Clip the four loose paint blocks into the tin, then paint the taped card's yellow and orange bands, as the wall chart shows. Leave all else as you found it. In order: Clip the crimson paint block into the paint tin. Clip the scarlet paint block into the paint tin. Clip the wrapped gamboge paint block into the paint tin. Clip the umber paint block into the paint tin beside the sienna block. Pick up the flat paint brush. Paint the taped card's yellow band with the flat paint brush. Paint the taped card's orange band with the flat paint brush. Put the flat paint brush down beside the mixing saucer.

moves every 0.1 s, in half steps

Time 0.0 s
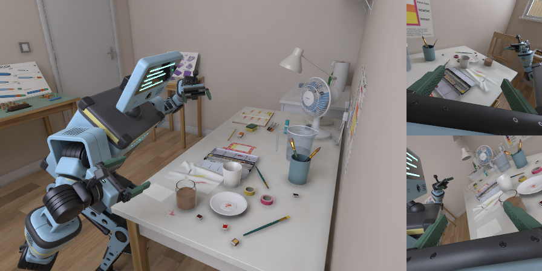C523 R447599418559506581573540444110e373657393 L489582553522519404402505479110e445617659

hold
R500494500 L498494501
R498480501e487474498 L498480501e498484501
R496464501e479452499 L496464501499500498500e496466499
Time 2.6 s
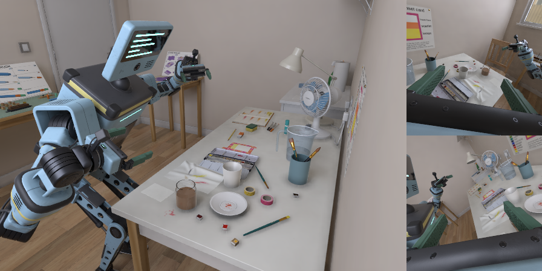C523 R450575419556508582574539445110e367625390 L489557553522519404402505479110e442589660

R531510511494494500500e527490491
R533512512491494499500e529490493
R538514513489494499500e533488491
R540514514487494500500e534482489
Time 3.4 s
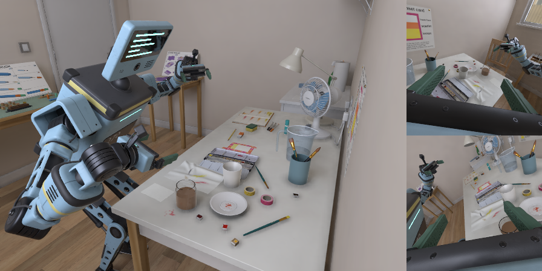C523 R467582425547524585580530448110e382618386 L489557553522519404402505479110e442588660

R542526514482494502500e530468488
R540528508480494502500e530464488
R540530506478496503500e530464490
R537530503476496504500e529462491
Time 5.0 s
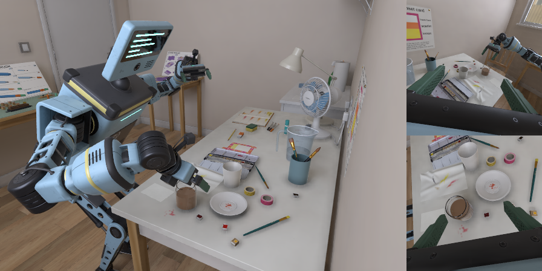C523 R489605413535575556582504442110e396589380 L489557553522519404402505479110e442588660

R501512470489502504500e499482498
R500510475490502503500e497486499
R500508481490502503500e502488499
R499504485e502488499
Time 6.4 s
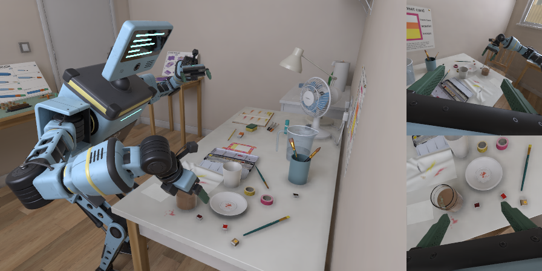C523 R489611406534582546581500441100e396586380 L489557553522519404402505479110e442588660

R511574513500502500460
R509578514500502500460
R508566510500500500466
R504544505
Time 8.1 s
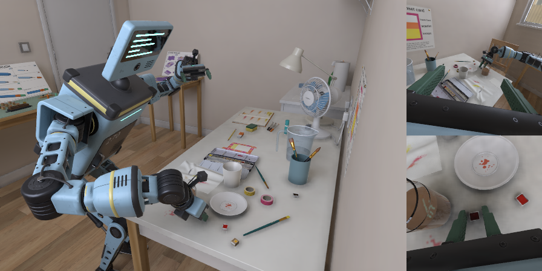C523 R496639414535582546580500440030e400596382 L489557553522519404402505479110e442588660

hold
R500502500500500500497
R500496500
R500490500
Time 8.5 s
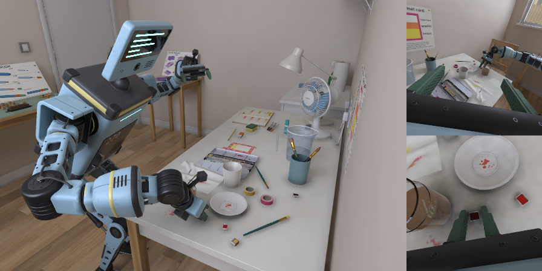C523 R496638414535582546580500440027e400596382 L489557553522519404402505479110e442588660

hold
R500496500500500500489
hold
R500500500
hold
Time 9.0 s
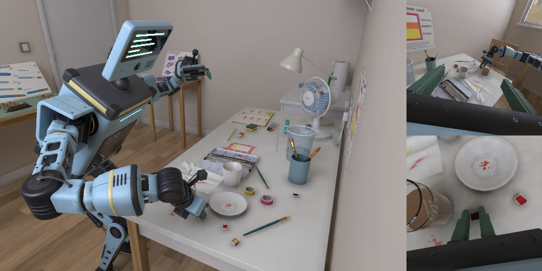C523 R496637414535582546580500440018e400595382 L489557553522519404402505479110e442588660

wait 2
R500498500
R500486500
R502468506e506480498
R514444523500502500500
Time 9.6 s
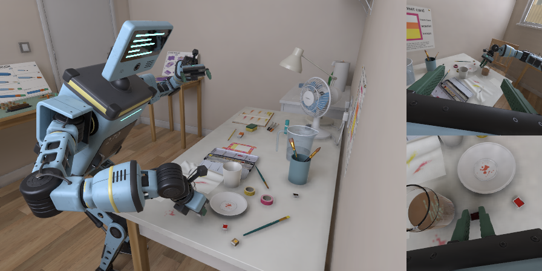C523 R496634415535582546580500440018e400594382 L489557553522519404402505479110e442588660

R527426544500506500500 L500500500
R539428569500516500500
R545438588500526500500
R546452603500534500500
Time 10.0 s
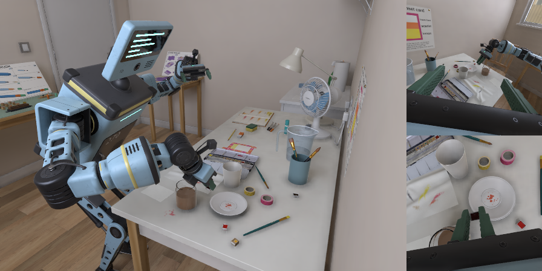C523 R505618431541582540570500429018e409589385 L489557553522519404402505479110e442588660

R546462609500540500500
R541474613500546500500
R535480615500548500500
R529488617500550500500e582476558
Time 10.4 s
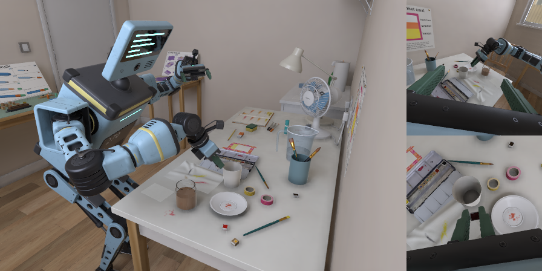C523 R512613452550582527547500412018e424585393 L489557553522519404402505479110e442588660

R526494618499550498500
R519500618499552498500
R511506618502552499500
R505512618502554499500
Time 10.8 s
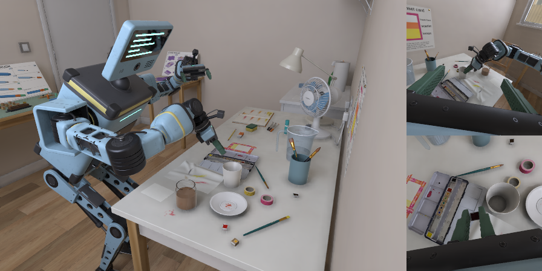C523 R517613481558582504506500400018e443582411 L489557553522519404402505479110e442588660

R500518616500554500500e575490627
R493528616500552500500e562496633
R488538611500548500500
R483552596500542500500
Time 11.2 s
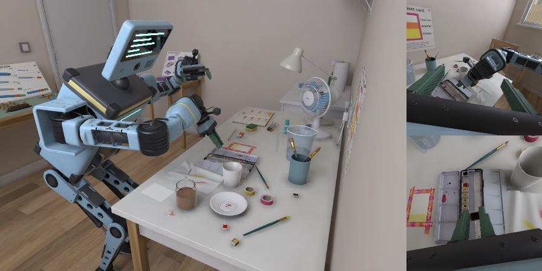C523 R515620506555582482469500405018e457582440 L489557553522519404402505479110e442588660

R482560575500534500500
R488554546500520500500
R492540521500508500500
R497520505
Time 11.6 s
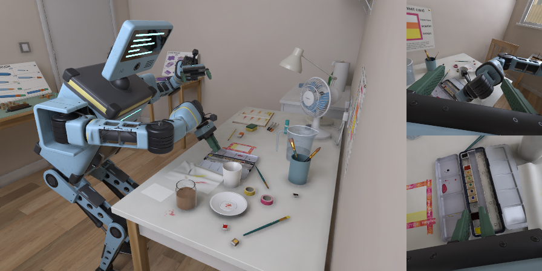C523 R513630514552582475457500410018e459587455 L489557553522519404402505479110e442588660

hold
hold
hold
R510504497509500495500
R521506493518502492500
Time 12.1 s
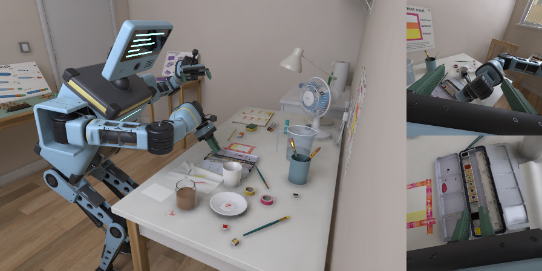C523 R513631514553582477457502410018e459588454 L489557553522519404402505479110e442588660

R526508489524500490500
R524508490523500488500
R517508493518500490500
R509506495511500494500
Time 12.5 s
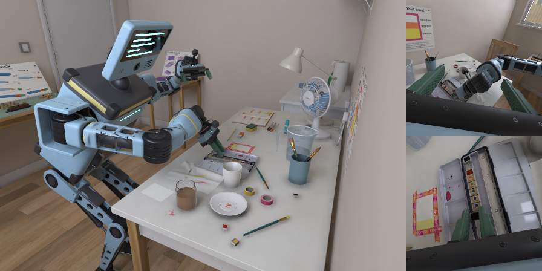C523 R518633512559580490458520412018e458592446 L489557553522519404402505479110e442588660

R504506499506500498500
R500508500
R500508500
R499506498
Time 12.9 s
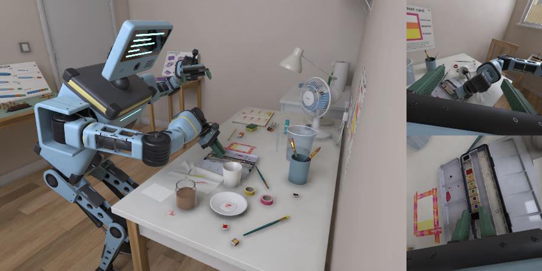C523 R519634512560580492458522412018e457594445 L489557553522519404402505479110e442588660

R498504494
R498502492
R499502496490500503500
R498504501483500507500
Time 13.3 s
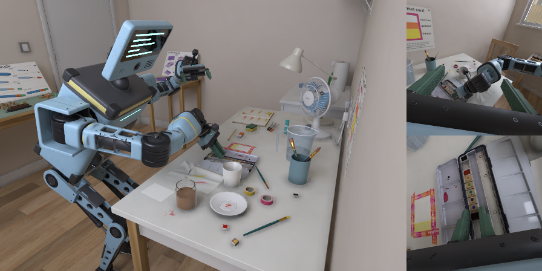C523 R518635511559580490458520412018e457594445 L489557553522519404402505479110e442588660

R499506503483500507500
R501506502487500506500
R502504499493500504500
R500500500497500503506
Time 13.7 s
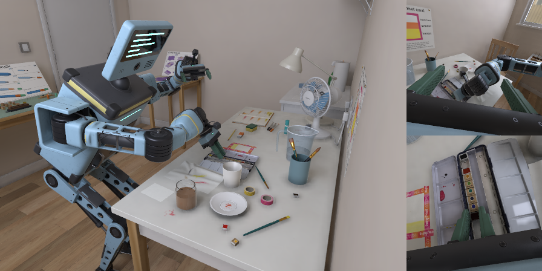C523 R518636511555581482457509410018e458592450 L489557553522519404402505479110e442588660

hold
hold
hold
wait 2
R500494500
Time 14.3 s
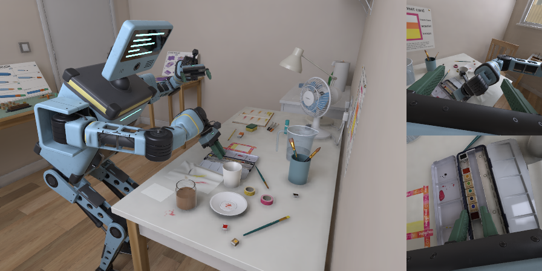C523 R518636511555582482457509410024e458592450 L489557553522519404402505479110e442588660

R500488500498500501500
R503488501490500503500
R505490503485500505476
R503494503489500506500
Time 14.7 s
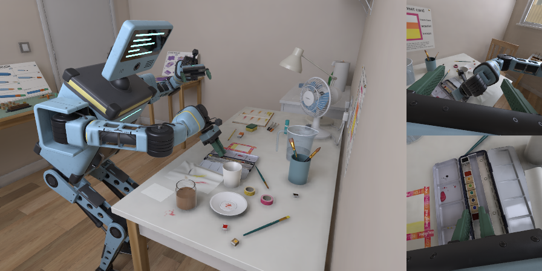C523 R519633511553581476457501410010e459590453 L489557553522519404402505479110e442588660

R500496500
R499500498498500501500
R500504500
R501506502
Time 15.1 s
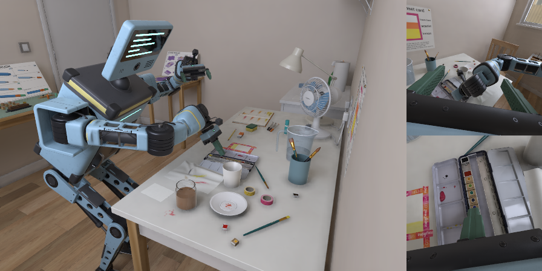C523 R519634511552582475457500410000e459589455 L489557553522519404402505479110e442588660

R500508500
R499510498
R500510500
R500510500
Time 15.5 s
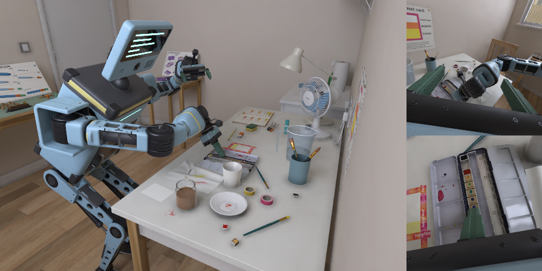C523 R519635511552582475457500410000e459590455 L489557553522519404402505479110e442588660

R500510500
R500508500
hold
hold
R500496500
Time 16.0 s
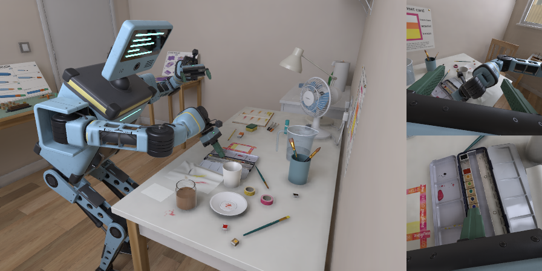C523 R519636511552581475456500410000e459591455 L489557553522519404402505479110e442588660

R499484498
R498472492
R492466482
R478462452500498500500
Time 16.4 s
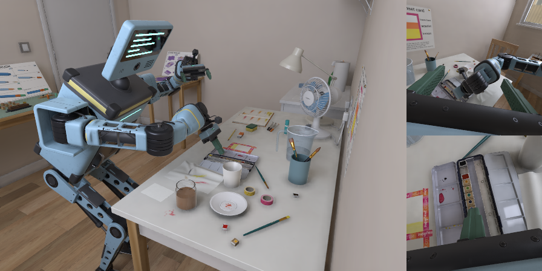C523 R518631509552582475457500410000e459588452 L489557553522519404402505479110e442588660

R468458420e485474408
R461462393501496502500
R461470380501494502530
R466480375501494502500
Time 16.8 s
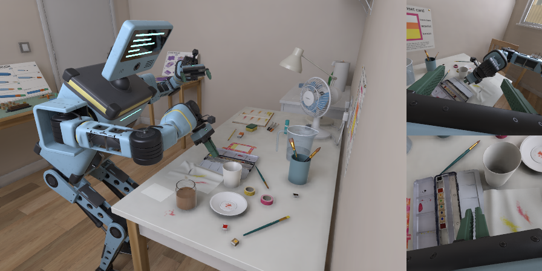C523 R509622485553582477460500408013e454584430 L489557553522519404402505479110e442588660

R471486373501494502500
R476492369501492502500
R483496369501492502500e417494394
R487498370501492502500e413494406
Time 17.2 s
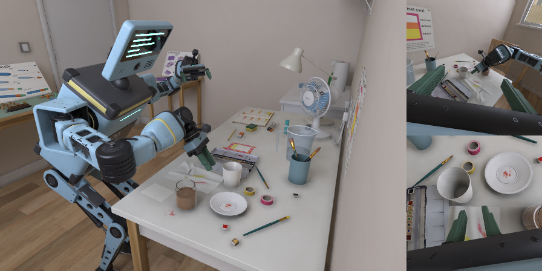C523 R505621457553582481466501406030e438584405 L489557553522519404402505479110e442588660

R493500370501492502500e410498418
R500506370501492502500e413502432
R505510368499492503500e419504446
R512514370501492502500e428506458
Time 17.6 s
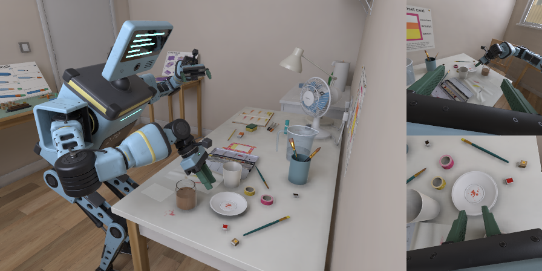C523 R505622429553583484472500404030e419584390 L489557553522519404402505479110e442588660

R516520373501492502500e437506468
R520528382500494500500
R522534398500494500500
R518534433
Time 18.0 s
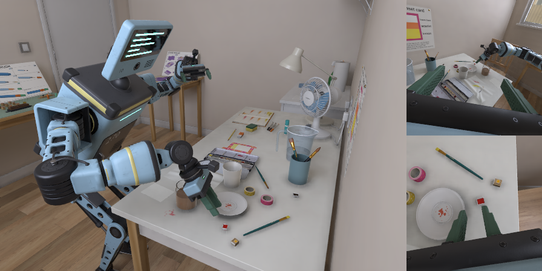C523 R509628405553584487476500403030e409586384 L489557553522519404402505479110e442588660

R510530467
R505518490
R501506497
R500500500
hold
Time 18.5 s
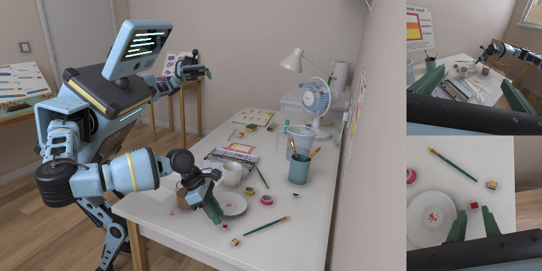C523 R510632403553584487476500403030e408588384 L489557553522519404402505479110e442588660

R502502499
R510506499
R520512498
R526522496
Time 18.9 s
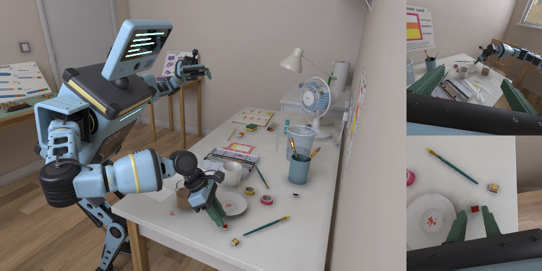C523 R513633402553584487476500403030e410588385 L489557553522519404402505479110e442588660

R526530496
R516528497
R506520498
R502510499
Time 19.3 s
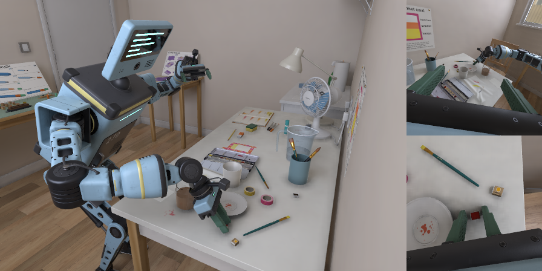C523 R516638402553584487476500403030e413591387 L489557553522519404402505479110e442588660

hold
R500502500
hold
R500502500500500500497
R500496500500498500500
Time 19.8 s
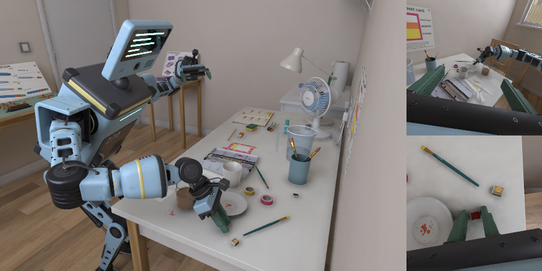C523 R516638402553584487476500403027e413591387 L489557553522519404402505479110e442588660

R500490500
hold
R500496500500500500489
R502500499
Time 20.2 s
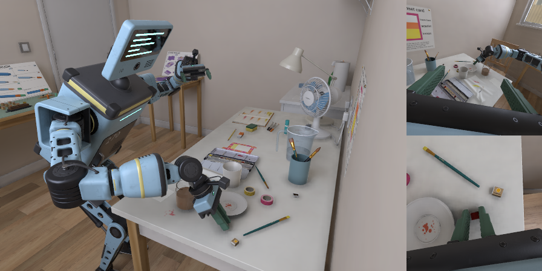C523 R516637402553584488477500403018e413590387 L489557553522519404402505479110e442588660

hold
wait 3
R500498500
R499484503
R498464507
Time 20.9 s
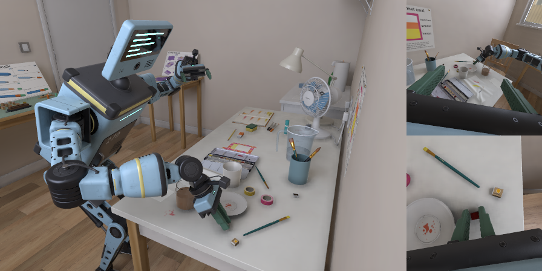C523 R516636402553584488477500403018e413590387 L489557553522519404402505479110e442588660

R499440530e506470500
R498424558
R495426588498502501500
R493440609501506502500
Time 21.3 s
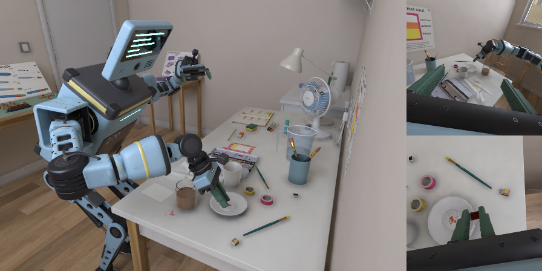C523 R516622413554583487477500403018e416584388 L489557553522519404402505479110e442588660

R493456622501506502500
R493466626500506500500e562478541
R491476629500508500500e567478550
R491482629500508500500e570482559
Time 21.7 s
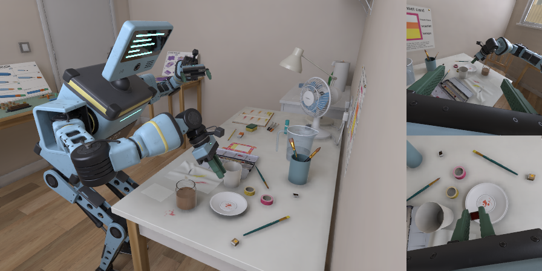C523 R514614437553584485472500404018e429580397 L489557553522519404402505479110e442588660

R492488631500506500500e570486568
R491496629500506500500e572488580
R491502629500508500500
R492506631500508500500
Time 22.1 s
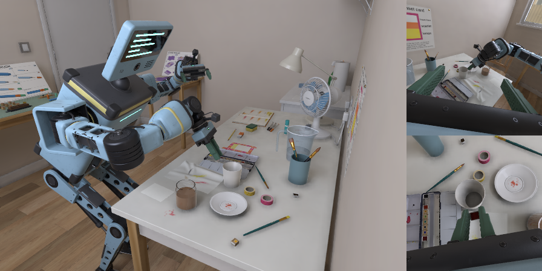C523 R512612469552584482466500406018e444577413 L489557553522519404402505479110e442588660

R492512631500508500500
R491518629500508500500
R493528626500508500500
R492538625500506500500
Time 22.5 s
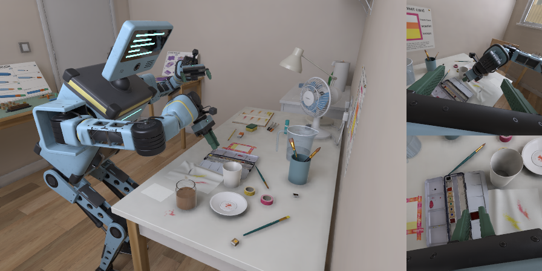C523 R510616496550584478460500408018e456579436 L489557553522519404402505479110e442588660

R492552610500506500500
R493560588500506500500e514524588
R496554554
R500540525502500499500
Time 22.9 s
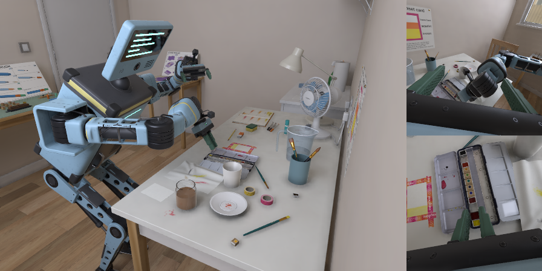C523 R509628516549584476457499410018e460584455 L489557553522519404402505479110e442588660

R500522506
hold
R500502500
R500500500
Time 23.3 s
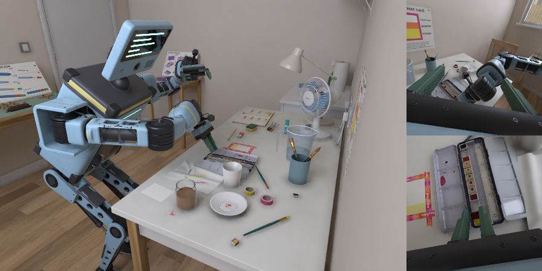C523 R509631516549584477457500410018e459585455 L489557553522519404402505479110e442588660

R502500499502500499500
R509502495509500495500
R516508491517500493500
R523510486522500491500
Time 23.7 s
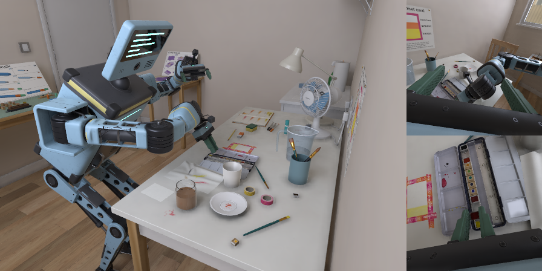C523 R511632516552584482457507410018e459587452 L489557553522519404402505479110e442588660

R523510488523500488500
R516508491518500492500
R507506496511500494500
R504506499505500496500
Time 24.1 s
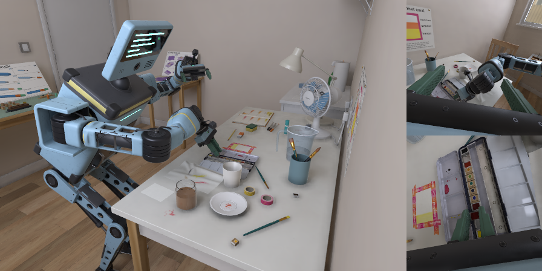C523 R514633513557582492458521412018e458591445 L489557553522519404402505479110e442588660

R502508499
R500508500
R500506500
R497504497
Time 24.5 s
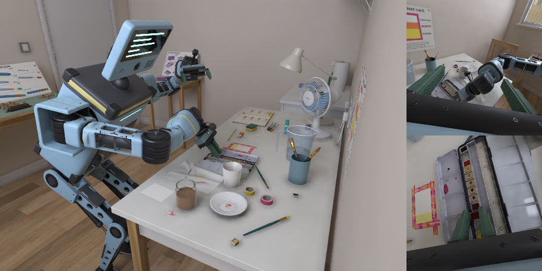C523 R515635514558581493458523412018e457592444 L489557553522519404402505479110e442588660

R496502493
R498502494491500505500
R499504498484500509500
R501506502482500508500
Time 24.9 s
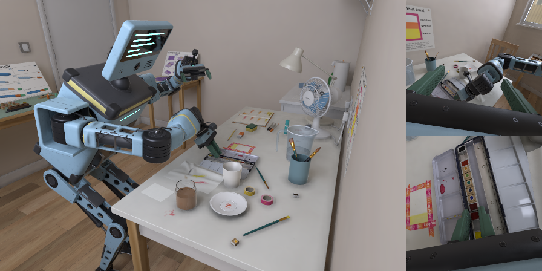C523 R514636513555583489457516411018e458591446 L489557553522519404402505479110e442588660

R501504502485500507500
R500504500
R500504500498500501506
hold
